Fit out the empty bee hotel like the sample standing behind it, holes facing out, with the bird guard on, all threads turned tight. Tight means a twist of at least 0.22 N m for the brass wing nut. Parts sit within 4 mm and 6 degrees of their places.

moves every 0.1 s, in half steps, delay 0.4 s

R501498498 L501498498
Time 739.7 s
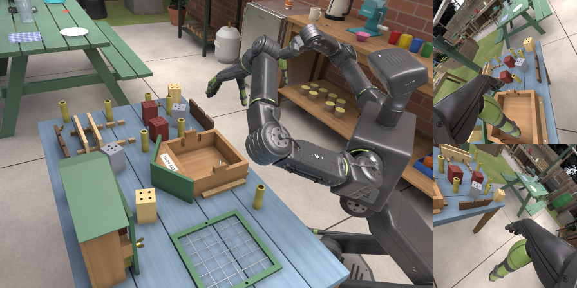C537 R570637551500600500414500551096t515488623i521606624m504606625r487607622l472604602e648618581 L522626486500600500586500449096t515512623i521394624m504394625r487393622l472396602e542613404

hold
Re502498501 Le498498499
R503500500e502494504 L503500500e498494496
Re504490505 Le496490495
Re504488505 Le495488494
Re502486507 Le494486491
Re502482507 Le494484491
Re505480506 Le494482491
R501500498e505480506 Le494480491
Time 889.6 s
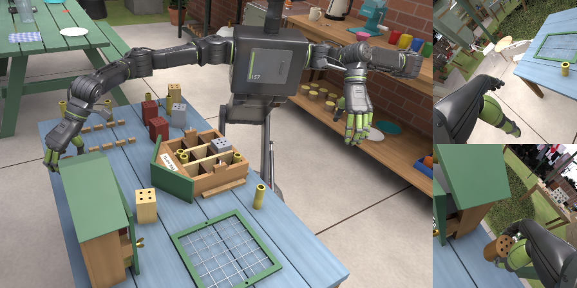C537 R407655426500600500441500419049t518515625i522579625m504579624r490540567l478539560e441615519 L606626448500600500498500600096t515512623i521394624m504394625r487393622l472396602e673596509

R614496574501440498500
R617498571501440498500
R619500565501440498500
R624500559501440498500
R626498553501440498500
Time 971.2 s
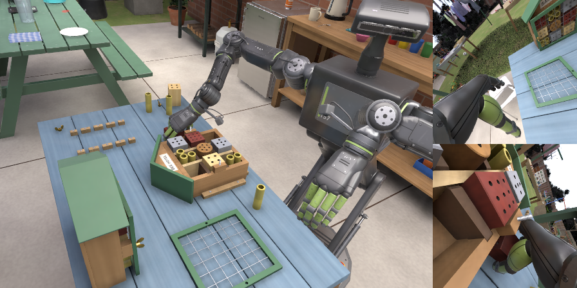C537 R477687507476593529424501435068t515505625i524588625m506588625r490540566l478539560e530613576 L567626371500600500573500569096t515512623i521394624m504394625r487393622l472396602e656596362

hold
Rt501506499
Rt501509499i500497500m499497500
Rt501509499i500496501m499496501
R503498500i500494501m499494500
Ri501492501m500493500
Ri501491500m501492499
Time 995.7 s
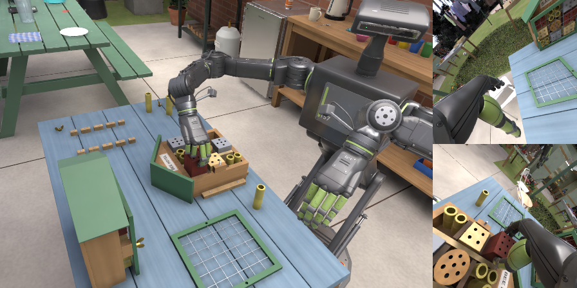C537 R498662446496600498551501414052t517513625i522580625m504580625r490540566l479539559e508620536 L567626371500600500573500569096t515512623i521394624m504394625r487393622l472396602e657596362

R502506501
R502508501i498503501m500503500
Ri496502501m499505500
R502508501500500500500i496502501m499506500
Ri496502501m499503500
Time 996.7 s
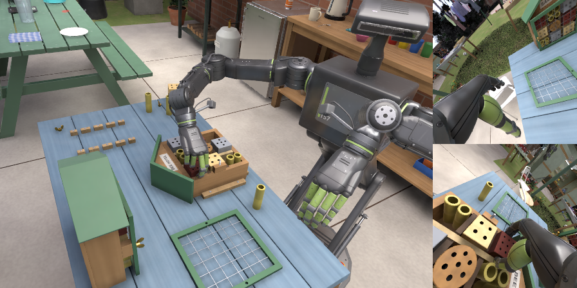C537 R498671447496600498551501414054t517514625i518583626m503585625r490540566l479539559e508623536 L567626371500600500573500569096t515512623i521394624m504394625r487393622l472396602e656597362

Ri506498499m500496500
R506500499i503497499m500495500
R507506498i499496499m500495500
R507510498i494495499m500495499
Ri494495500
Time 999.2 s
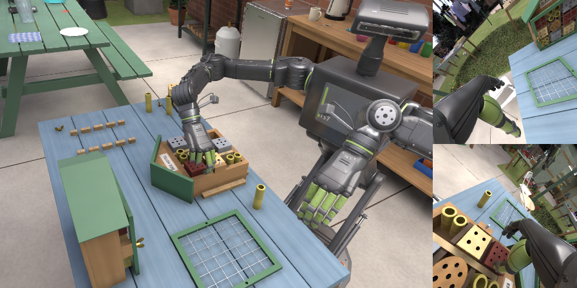C537 R504665441496600498558500419062t514507624i524584625m506584625r490540566l479539559e508622533 L567626371500600500573500569096t515512623i521394624m504394625r487393622l472396602e657597362

R616498485502454497500
R609498492501456498500
R585498497501468498500
R557498501501480498500
R530500503500488500500
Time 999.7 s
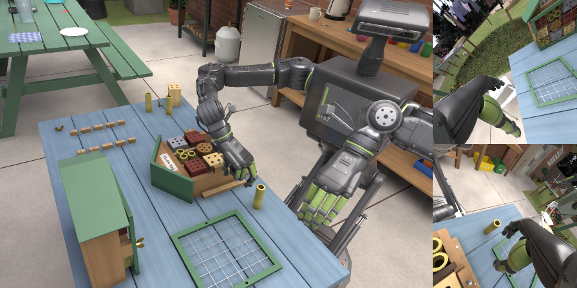C537 R533664428499600499588501452059t515509624i524584625m506584625r490540566l479539559e507623512 L567626371500600500573500569096t515512623i521394624m504394625r487393622l472396602e657596362

R513500502500494500500
R505498504
R503498502
hold
hold
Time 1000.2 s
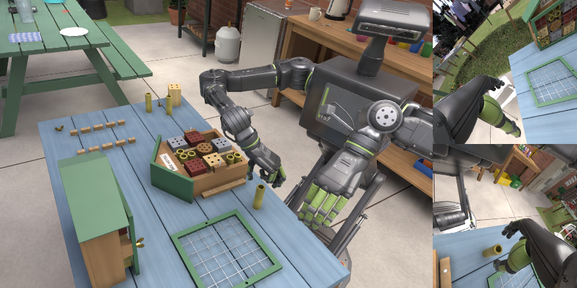C537 R549665427499600500596501473059t515509624i524584625m506584625r490540566l479539559e508624502 L567626370500600500573500569096t515512623i521394624m504394625r487393622l472396602e657596362

hold
hold
R500498503
R499500504
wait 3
Rt500511500i500489500m500489500
Rt501508500i500496500m500496499r500500499
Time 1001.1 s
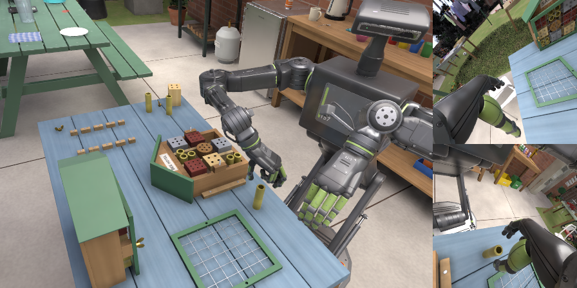C537 R550665428499600500596501473059t515509624i524584625m506584625r490540566l479539559e508624502 L567626371500600500573500569096t515512623i521394624m504394625r487393622l472396602e657596362

Rt500503500i500497500m500497500
Rt500503500i500496500m500496500
Rt500503500m500496500
Rm500495500
Rt500507499i499497499m500497499
Rt501520495i499490498m500490497r500501498l500500498
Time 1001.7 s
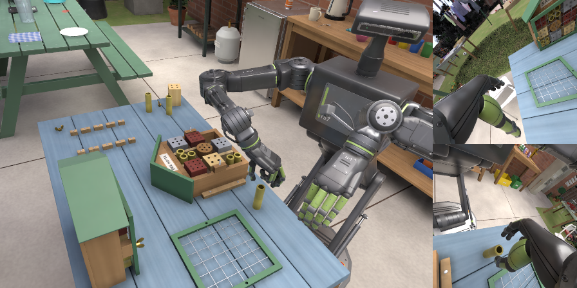C537 R550665428499600500596501473047t515516624i524579625m506579625r490540566l479539559e508624502 L567626371500600500573500569096t515512623i521394624m504394625r487393622l472396602e657596362

Rt500503500i500498500m500498500r500501500l501500500
Rt500495501i501502501m500502501r500500501l500500501
R499506502
R497526500
R496540502498498499500i500501500
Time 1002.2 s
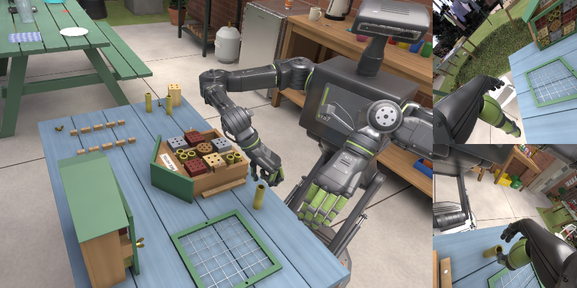C537 R550665428499600500596501473030t515525623i523571625m506571624r490540565l479539559e508624502 L567626371500600500573500569096t515512623i521394624m504394625r487393622l472396602e657596362

R499542502e502518504
R499532502500500500500e502510501
R502516501
R502504501
hold
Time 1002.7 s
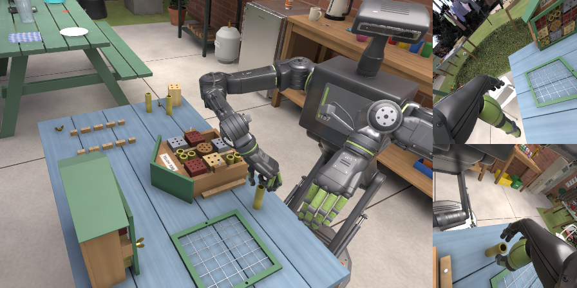C537 R549671428500600500596500474037t515521624i524573625m506573625r490540566l478539560e509627503 L567626370500600500573500569096t515512623i521394624m504394625r487393622l472396602e657596362

hold
Rt500505500i497495500m498495500
Rt501512500i497493500m498493500
Rm498494500
hold
Rt500505500
Rt500507499i500498500m500497500
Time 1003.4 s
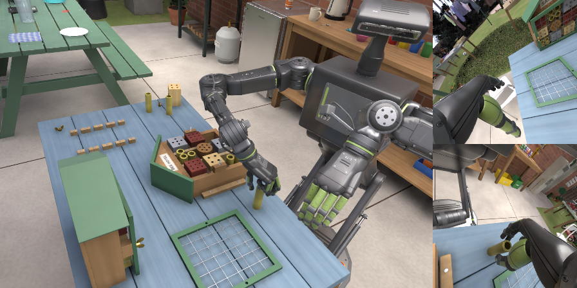C537 R549675428500600500596500474036t515521624i523572625m506572625r490540566l478539560e509629503 L567626371500600500573500569096t515512623i521394624m504394625r487393622l472396602e657596362

Rt500509499m500496500
Rt500511498i499496499m500495499
Rt500511497m500494498
Ri499495498m501493497
hold
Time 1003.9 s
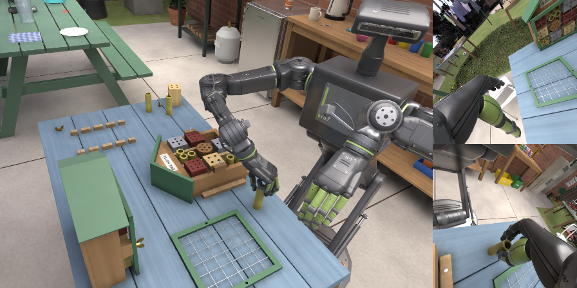C537 R549675428500600500596500474021t516531625i521567626m504567626r490540566l478539560e509629503 L567626371500600500573500569096t515512623i521394624m504394625r487393622l472396602e657596362

hold
R500470503
R502438504
R501404506
R498388513500496500500e495444496
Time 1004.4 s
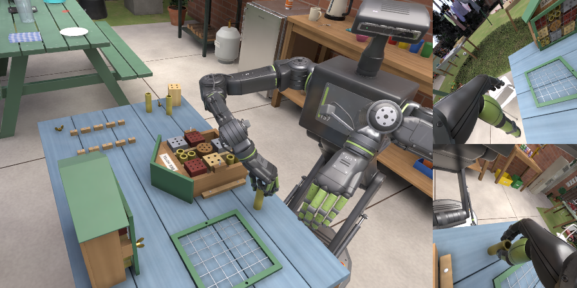C537 R549675428500600500596500474020t516532625i520566625m504567626r490540566l478539560e509629503 L567626370500600500573500569096t515512623i521394624m504394625r487393622l472396602e657596362

R487384533500488500500
R474396558500480500500
R460428585500472500500
R450462603500464500500e493490565
R445486612500460500500e495498569
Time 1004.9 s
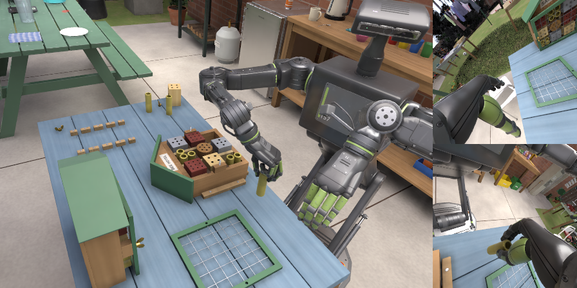C537 R549657429500600500597500474020t516532625i520566625m504567626r490540566l478539560e508620502 L567627371500600500573500569096t515512623i521394624m504394625r487393622l472396602e657596362

R447498613502460501500e499502574
R454508601503466500500
R461512581503472500500
R475516553502480501500
R485516534502486501500
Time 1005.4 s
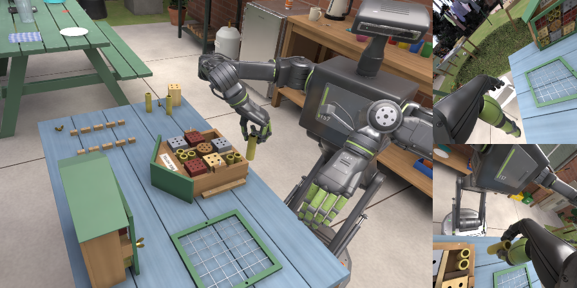C537 R538640451500600499600500501020t516532625i520566625m504567626r490540566l478539560e506614517 L567626371500600500573500569096t515512623i521394624m504394625r487393622l472396602e657597362

R494514518
R500512507
R500508503
R502504501
hold
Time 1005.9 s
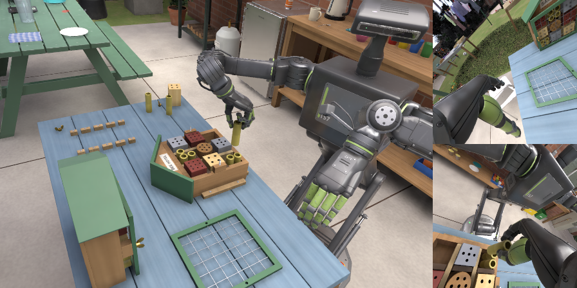C537 R528643470500600499597500524020t516532625i520566625m504567626r490540566l478539560e507616529 L567626371500600500573500569096t515512623i521394624m504394625r487393622l472396602e657597362

R502500501
R502500501
hold
hold
hold
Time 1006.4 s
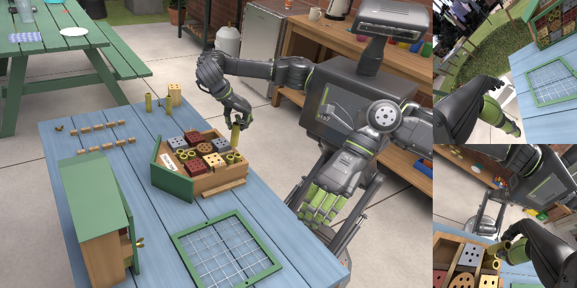C537 R528645471500600500597500525020t516532625i520566625m504567626r490540566l478539560e507617530 L567626371500600500573500569096t515512623i521394624m504394625r487393622l472396602e657597362

hold
hold
hold
R503498500
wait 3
Re499486502
Re501470506 Le497502500
Re502458507
Re503460510
Re504460508
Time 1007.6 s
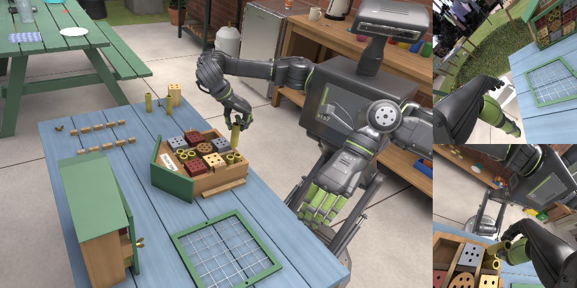C537 R528646470500600500597500525020t516532625i520566625m504567626r490540566l478539560e507617530 L567626371500600500573500569096t515512623i521394624m504394625r487393622l472396602e657597362

R503498500e505460506
Re506458505
Re508456503
Re509454502
Re510456500
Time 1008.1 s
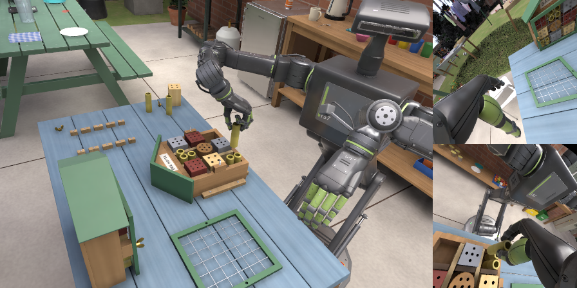C537 R528646470500600500597500525020t516532625i520566625m504567626r490540566l478539560e508608533 L567626371500600500573500569096t515512623i521394624m504394625r487393622l472396602e657596362

Re511456498
Re512456497
Re514456495
hold
hold
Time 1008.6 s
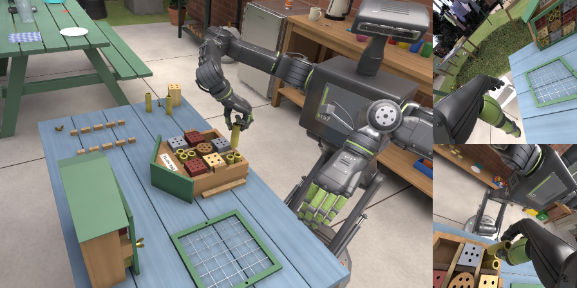C537 R528646470500600500597500525020t516532625i520566625m504567626r490540566l478539560e510596533 L567626371500600500573500569096t515512623i521394624m504394625r487393622l472396602e656597362

hold
R496512499496498502500
R491526496493498502500e491526506
R496534495494498501500
R502536494497500500500
